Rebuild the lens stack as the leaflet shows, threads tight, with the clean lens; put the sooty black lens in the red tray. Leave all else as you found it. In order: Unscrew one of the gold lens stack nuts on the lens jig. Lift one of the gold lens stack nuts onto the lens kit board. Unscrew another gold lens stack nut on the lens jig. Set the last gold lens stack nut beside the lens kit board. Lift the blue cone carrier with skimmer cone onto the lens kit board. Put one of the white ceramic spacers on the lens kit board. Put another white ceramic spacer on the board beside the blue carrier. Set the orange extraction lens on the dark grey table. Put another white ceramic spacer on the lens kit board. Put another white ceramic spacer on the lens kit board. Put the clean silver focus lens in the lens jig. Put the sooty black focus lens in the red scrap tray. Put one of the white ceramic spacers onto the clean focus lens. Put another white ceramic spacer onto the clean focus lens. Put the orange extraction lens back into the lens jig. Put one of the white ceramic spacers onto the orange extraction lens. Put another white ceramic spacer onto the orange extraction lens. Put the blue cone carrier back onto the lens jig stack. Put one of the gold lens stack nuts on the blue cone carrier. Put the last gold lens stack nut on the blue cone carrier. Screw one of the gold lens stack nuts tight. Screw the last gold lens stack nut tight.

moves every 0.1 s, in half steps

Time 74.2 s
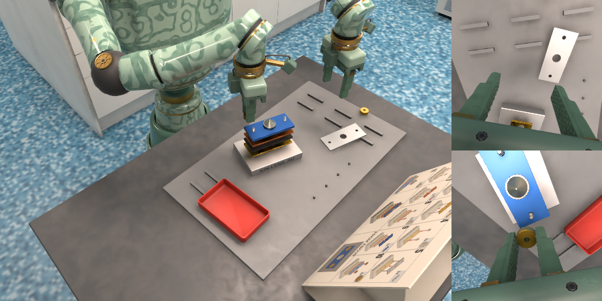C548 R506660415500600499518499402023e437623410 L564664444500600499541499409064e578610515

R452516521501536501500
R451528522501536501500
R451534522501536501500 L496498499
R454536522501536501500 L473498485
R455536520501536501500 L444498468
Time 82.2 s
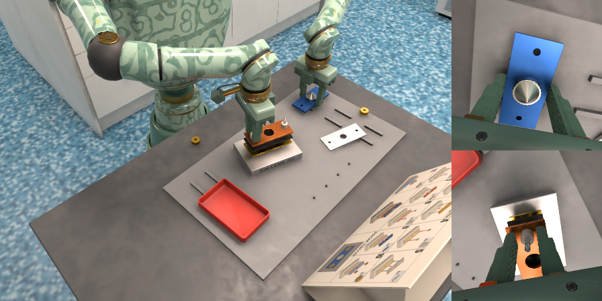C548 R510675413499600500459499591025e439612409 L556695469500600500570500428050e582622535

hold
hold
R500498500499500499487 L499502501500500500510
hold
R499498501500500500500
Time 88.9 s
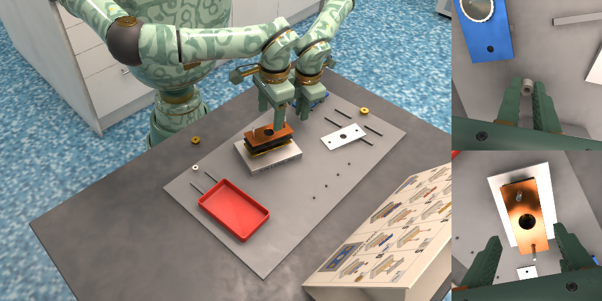C548 R521666417500600500459500591064e448607414 L546691447500600499541499409015e575624513

R500500500
hold
hold
R499522501500500500497 L500518500
R497546500 L501536501501502499500
R497554500 L501530501
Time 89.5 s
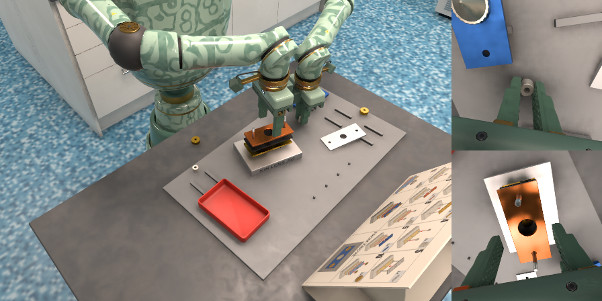C548 R520671417500600500459500591061e448610414 L546695447500600500540500408015e574626513

R497546500 L499514501500500500500
R499528501
R499512501 L499502501
hold
hold
R500500500
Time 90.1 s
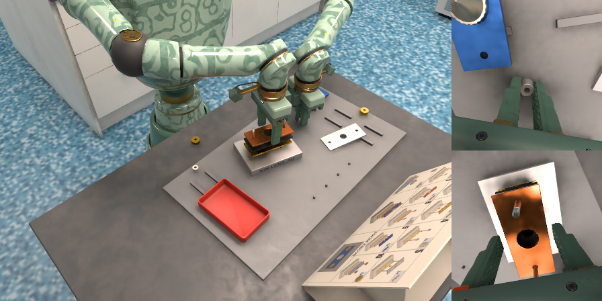C548 R520678417500600500459500591061e448615414 L546697447500600500540500409015e574627513

R500500500500500500482 L499502501500500500511
hold
hold
hold
R500484500
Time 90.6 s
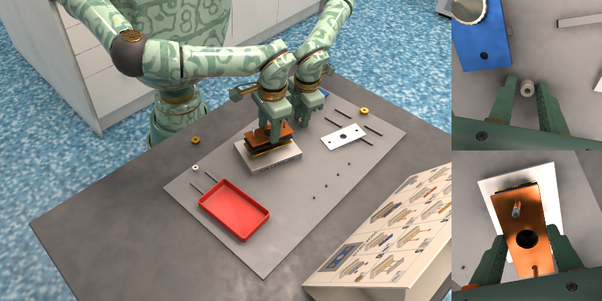C548 R520678417500600500459500591050e448615415 L546697447500600500540500409026e574627513

R500458500499500499493
R499436501499500499504
R499426501
R487430487 L500486500
R464442462 L500466500
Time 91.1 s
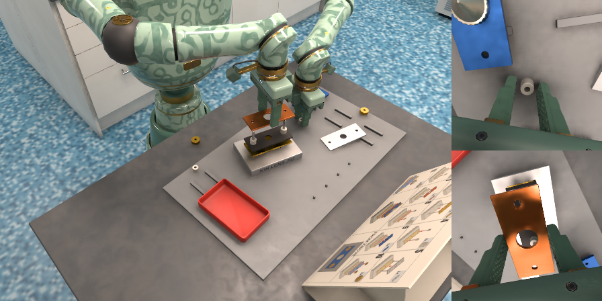C548 R519663416500600500459501591050e447606413 L546696447500600500540500409026e574626513

R443466441 L494444492500500500503
R430494429 L483428480
R427514423 L475420468
R427524423 L471418458
R427528426 L467422451
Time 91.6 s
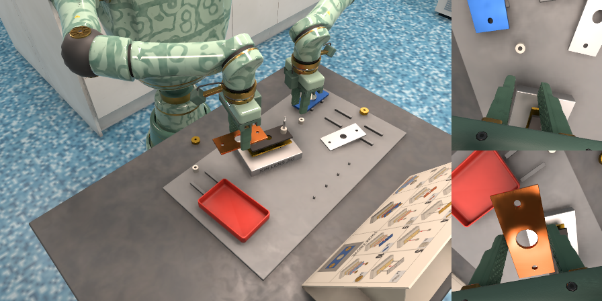C548 R499663396500600500459500591050e429606404 L541675439500600500540500408029e573616506

R428532428 L465424447
R428536428 L461432440500498500500
R431536427 L457446436
R431538427 L461472443
R431540427 L474508464
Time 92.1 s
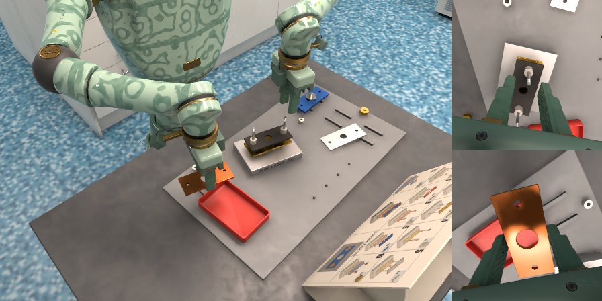C548 R480674376500600501459500591050e414614401 L531663424500600500541500409029e562606491

R432542429 L488526483
R434544430 L497518497
R434546433
R434548433
R441548440
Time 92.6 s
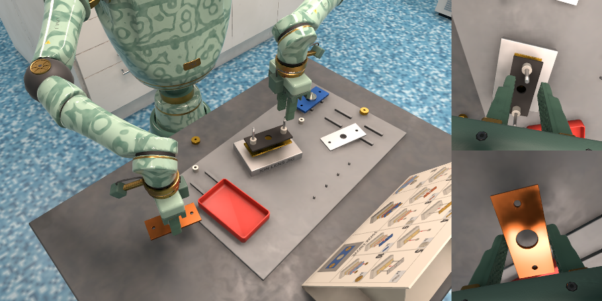C548 R462687357500600501459499591050e406621402 L530666423500600500541500409029e560609489

R457542455
R476530473497502500500
R493512490
hold
hold
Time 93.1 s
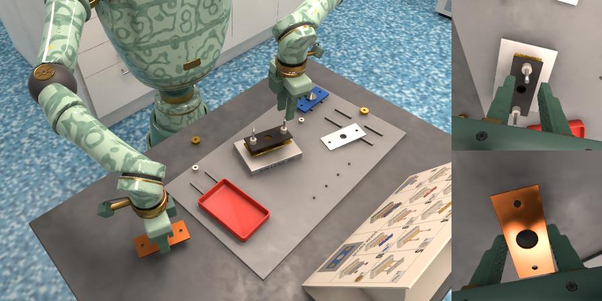C548 R457693352500600500460500592050e407625403 L530666423500600500541500409029e560609489

hold
hold
R500496503
R501494504
hold
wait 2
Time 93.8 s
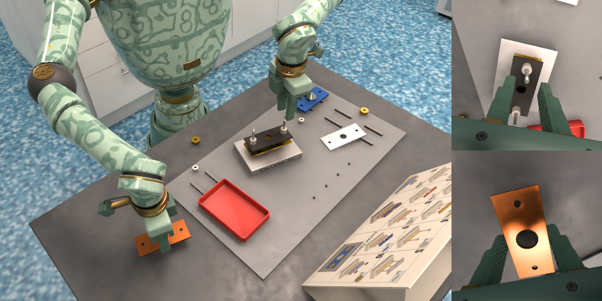C548 R457692352500600500460500592050e406625403 L530666423500600500541500409029e560609489

R500522500500498500500 L500528500500500500496
R500544500 L500556500
R501536499 L501564501
R500514500 L501556501
L500536503
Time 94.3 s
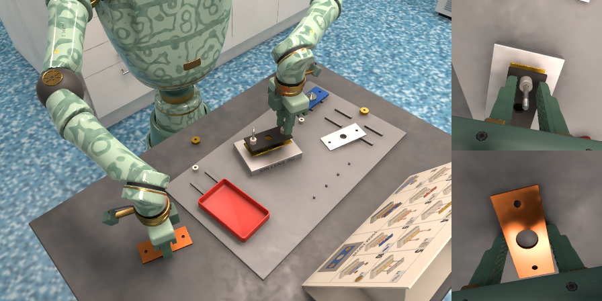C548 R458699352500600500459500591050e409628404 L530680423500600500541500409025e559617489

L499516501
hold
hold
R500498500500500500510 L499498501500500500487
hold
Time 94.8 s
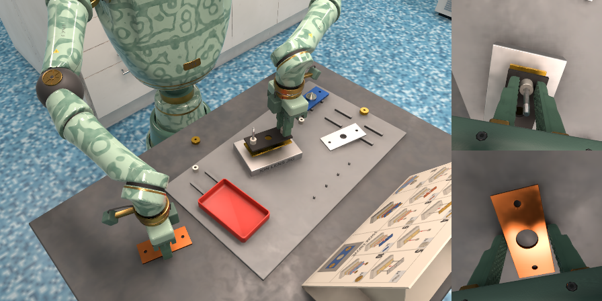C548 R457699352500600500459500591052e409628404 L530681422500600500541500409020e559618489

hold
hold
R499494501 L501496501
R499470501 L501478501500500500496
R503444506e483468492 L499458501
R524436529e487464490 L499444501
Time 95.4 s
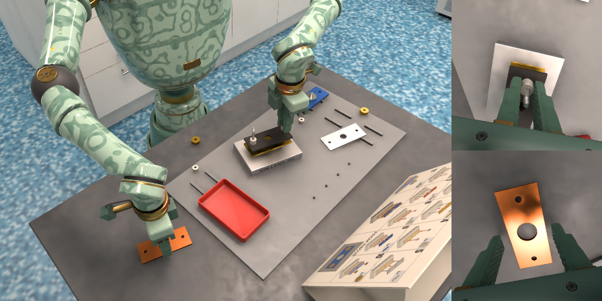C548 R458693352500600500459500591060e407625403 L530676423500600500541500409015e560615489

R545442554500500500468e490470493 L499440501
R558448570 L501438501
R559454574 L506446506
R562456577 L531476525
R566458578503500500500 L560510547
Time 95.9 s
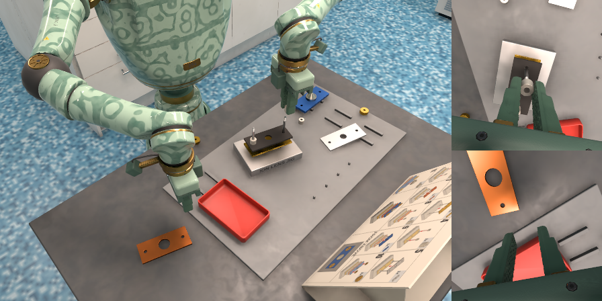C548 R472680369500600499459501591028e407618401 L533663425500600500541500409015e563607491

R568460580 L572544556
R568460580 L569566553
R565462580 L554584544
R563464578 L542590535501502499500
R563468578 L527582521
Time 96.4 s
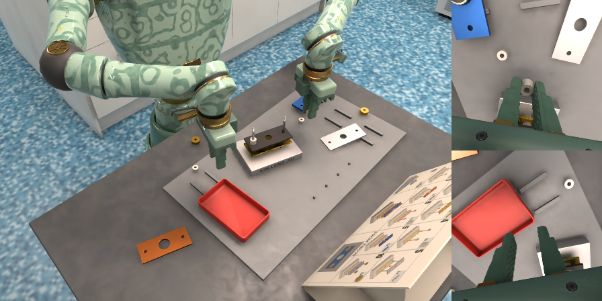C548 R489670388500600499459501591028e419612402 L548679436500600501541501409015e572619505

R566468578 L513566510
R566474578 L504536504
R563482578
R552496564
R537510548
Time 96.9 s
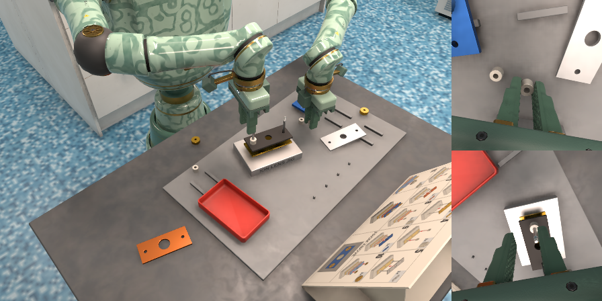C548 R508664410500600499459501591028e435607407 L551691438500600501540501409015e572624506

R519510524
R506504508
R501500501500498500500
R499498501
hold
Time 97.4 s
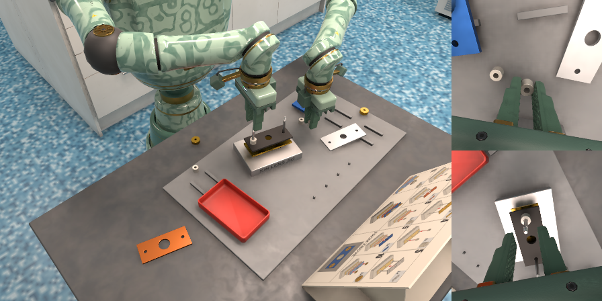C548 R510666413500600500459500591028e438608408 L551691438500600501540501409015e572624506

R500504500500500500497 L499504501
R500528500 L499520501
R499554499 L500536500497500500500
R499564499501500499500 L500530500
R499560499 L499514501
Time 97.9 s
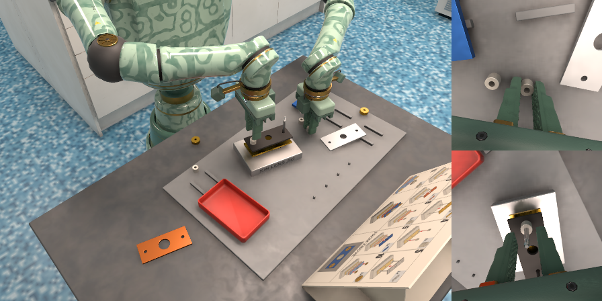C548 R510673413500600500459500591025e438614409 L551696438500600500540500409015e571628507

R499538499 L499502501
R499516501
hold
hold
hold
R500498500500502500487 L499502501500500500511
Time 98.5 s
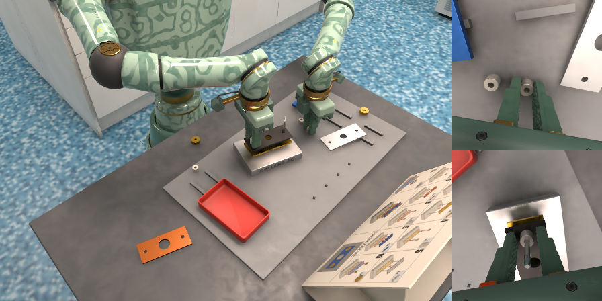C548 R510681413500600500459500591025e438618409 L551697438500600499540499409015e571628507

hold
hold
L500498500
R499488501 L500486500
R499468501 L500466500
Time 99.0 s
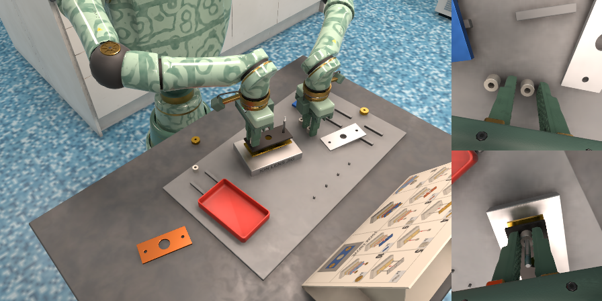C548 R510680413500600500459500591015e438617409 L551696438500600499540499409026e571627507

R499452501 L515454496500500500536
R499442501 L545456485
R500440500 L570466479
R500440500 L583478475
R483452500 L577490475500498500500
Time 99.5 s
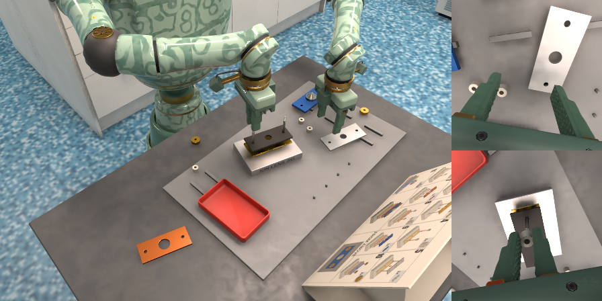C548 R510665413500600500459500591015e438608408 L564687434500600500540500409062e572623506

R453474499 L561500481
R431504497 L537502488
R424534498 L515500496
R429558498
R438570501
